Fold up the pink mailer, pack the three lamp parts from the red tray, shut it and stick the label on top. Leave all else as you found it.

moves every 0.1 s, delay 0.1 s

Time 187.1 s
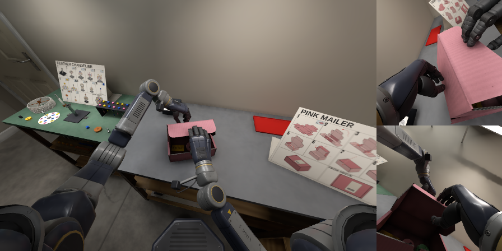C547 R507608329486553584492415552045t515517624i521577626m504578625r488577622l473579609e564628214 L496617361510599489404506473008t515465625i521442625m504441625r488441621l472439609e432599301 E500547

R502524487 L505502489500494500500
R502524491i500499500 L504502489
R501524494 L504503489500499500500
R501523497 L503504491t502500500
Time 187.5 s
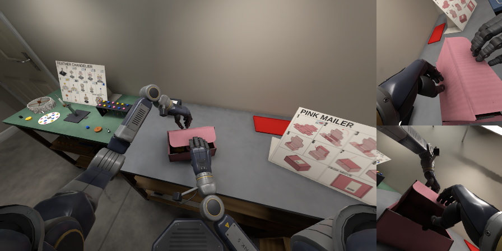C547 R507619325486553584492415552044t515517624i521576626m504577625r488577622l473579609e568625209 L498618357510599489406506467008t514465624i520442625m504441625r488441621l472439609e432603298 E500547

R500522500 L502505493
R500519504m501499500 L501505494
R499515507 L501504495t503500500
R499511508i500501500 L501503497t504500500
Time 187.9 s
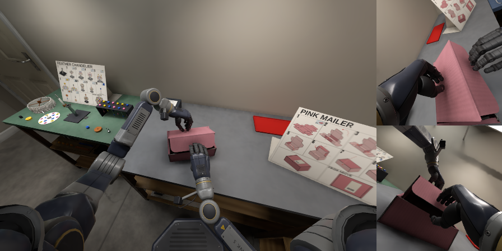C547 R507628325486553584492415552043t515517624i521575625m504576625r488577622l473579609e569626211 L499620355510599489406506467008t513465624i520442625m504441625r488441621l472439609e431605296 E500547

R499506509m500501500
R499503506m499501500 Lt504500500
Ri500502500
hold
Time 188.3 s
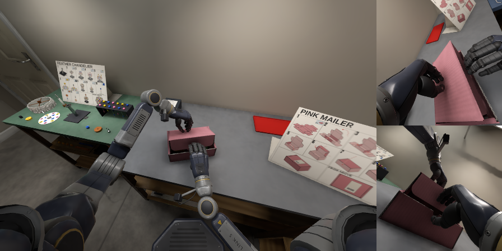C547 R507630328486553584492415552044t515517624i521575625m504576625r488577622l473579609e568627213 L499620354510599489406506467008t514465624i520442625m504441625r488441621l472439609e432605296 E500547

hold
R500501500 L501503497500501500500t504500501
R500502499 L502507496500502500500
R501502498 L502509495500502500500
R501502498i500504501 L502510494
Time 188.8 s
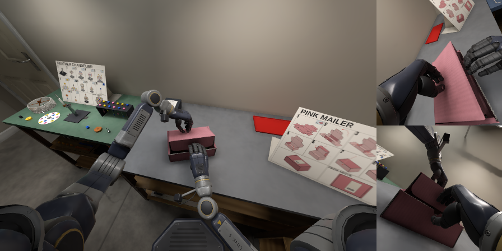C547 R507631328486553584492415552043t515517624i521574625m504576625r488577622l473579609e569627213 L499621354510599489405506468008t515464624i520442625m504441625r488441621l472439609e432606296 E500547

R501502498 L502510494
R501501498i500505501 L502510495
R502498498i500506501m500502501 L501511495t504500500
R503495497i500507501m500503501 L501512495
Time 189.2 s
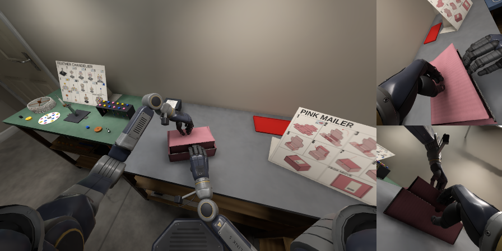C547 R507633326486553584492415552042t515517624i521573625m504574625r488577622l473579609e570626212 L500624352510599490405506469008t515465625i520442625m504441625r488441621l472439609e432608294 E500547

R504494497i500508501 L501513495
R505494497m500504501 L502513495
R505494497i501508500 L502512496
R504495495i500499500m500499500 L501508498t502501500
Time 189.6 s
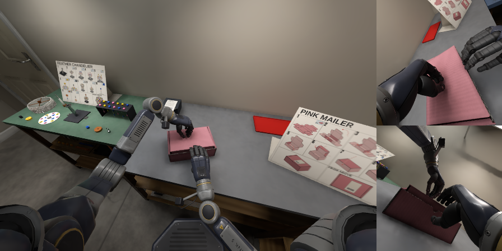C547 R509631325486553584492415552047t515517624i521580626m504578626r488577622l473579609e571625209 L500629351510599489405506469007t517464625i520442625m504441625r488441621l472439609e432610291 E500547

R503495494i500496499 L500507498
R503496494e499497493 L500507498t501501500
R503496495 L500506498m500500501
R503497496 Lt500501500
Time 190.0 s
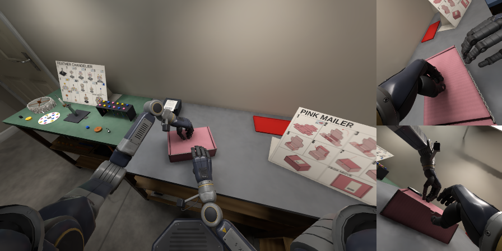C547 R510629323486553584492415552044t515517624i521577625m504576626r488577622l473579609e571623207 L500631351510599490405507469007t517464624i520442625m504442624r488441621l472439609e432611291 E500547

R502498497 L500505499
Lt499501500
hold
hold
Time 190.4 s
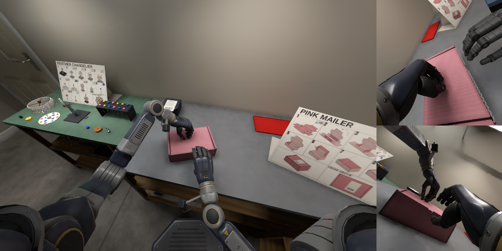C547 R511629322486553584492415552044t515517624i521576625m504576626r488577622l473579609e571623206 L500630351510599490405507469008t517465624i520442625m504442625r488441621l472439609e432611291 E500547

R503497504495501499500 L499499499t498501501m500499502
R505494508489503499500 L499492499t498498500i500502500m500499501e497495504
R506491510488503499500 L500487499t499499500i501500500e496493505
R506489510488502499500 L500484498
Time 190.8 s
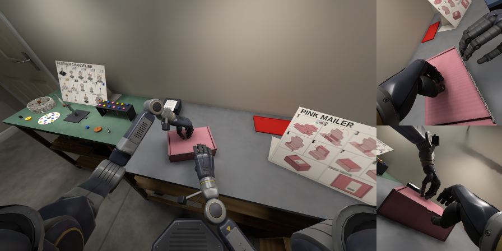C547 R513627325490564577493423563044t515517624i521577625m504576626r488577622l473579609e563623203 L500628350510599489405506469007t515464624i521443625m504441626r488441621l472439609e431610292 E500547

R506490510488502499500 L500484499i500499500
R508490512485503499500 L499484502
R508490515482504499500 L497484504501499499500
R507490515480503499500 L496483505t500502500i500498500m500499500r500499500l500499500
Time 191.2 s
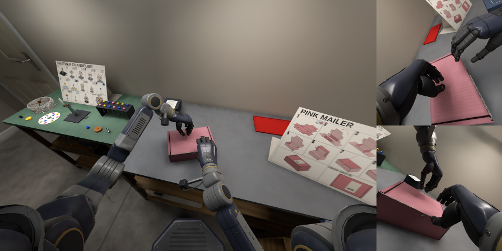C547 R517623331494579561496439579044t515517624i521577625m504576626r488577622l473579609e560630217 L499621352511599490405507469007t515464624i521442625m504441626r488441621l472439609e430607294 E500547

R507490515478503498500 L491487509504496496500
R508490516476504498500 L487493514507492493500i500499500
R508491517476502497500t500501500m500499499r500499500l500499500 L483498518509490491500t500502500i500499500m500498500r500498500l500498500
R509492518479494496500t500506499i500498500m500498499 L480501522511489490500i500499500
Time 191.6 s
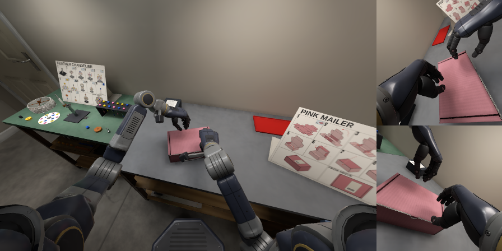C547 R520620337499595530498470595044t515517624i521577625m504576625r488577622l473579609e557632252 L494617358520598500410519460011t515466624i521440625m504440626r488440622l472438609e428609291 E500547

R510493518484485496500t500503500i500497500m500497500r500497500l500497500 L478503525512488489500t500502500i500498500m500498500r500497500l500498500
R511495518491476497500t500505499m500498500 L477503527512488488500i500498500
R511497518495470498500t500499500i500500501m500500501r500499500l500499500 L477503527512488488500t500502500i500497500m500498500r500498500l500498500
R509499518497468498500t500502500i500499500m500499500r500498500l500498500 L478504526512487489500t500502500i500498500
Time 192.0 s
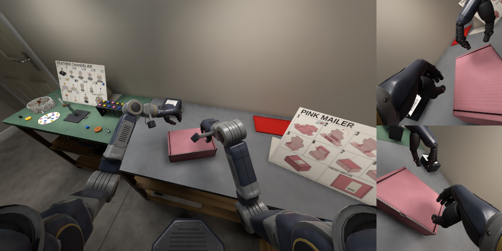C547 R525618345498599512465488593037t515522624i521574625m504574625r488574622l473576609e559628269 L485618371536591523424542450015t515468624i521438625m504438626r488437622l472435609e428617282 E500547

R508501518497468498500t500507499i500496499m500498499r500496500l500496500 L478504526512487489500t500503500i500498500m500497500r500498500l500497500
R507502518497468498500t500502501i500495500m500496500 L478504527512487489500
R506502516498468498500t500503500i500497500m500498500r500496500l500496500 L478504527512488488500t500503500i500498500m500497500r500497500l500497500
R506502516498468498500t500497501i500501501m500500501r500499500l500499500 L478504527512488488500i500498500
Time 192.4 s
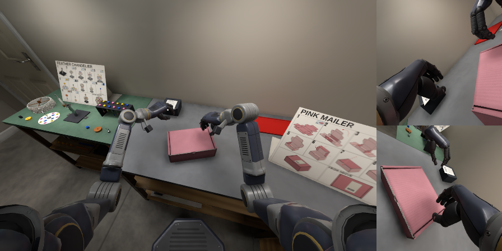C547 R528619353497600506424494565031t515525624i521570625m504571625r488570622l473572609e565621280 L475620384544577546444564447021t515471624i521436625m504435626r488435622l472432609e431621276 E500547

R506502515497468497500t500499500i500499500m500499500r500497500l500497500 L478504527512487489500t500502500i500497500m500498500r500497500l500498500
R506501515497468497500t500505499i500497499m500498499 L479505526511487489500
R505501513498472498500t500503500i500495500m500495500 L482504523510489490500r500499500
R503501507499484499500t501506499i500497500m500498500 L490502512506494495500
